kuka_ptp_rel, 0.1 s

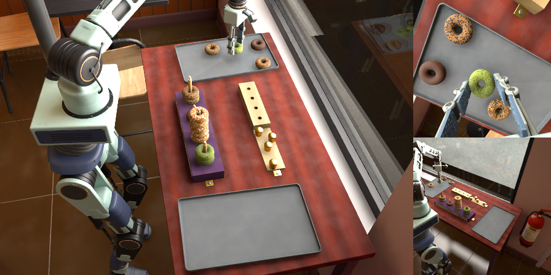R joints -55 67 -27 57 29 62 66, 512 444 65, 0 0 -100, -59 -80 0, 51. Torso joints 436. Base. Camera 359 -908 1113, 2 64 -76, 100 -4 -1

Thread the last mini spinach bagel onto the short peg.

PTP_REL {A1 -0.29, A2 -3.49, A3 -0.32, A4 6.15, A5 -0.03, A6 -2.22, A7 -2.45}
GRIP(50.5)
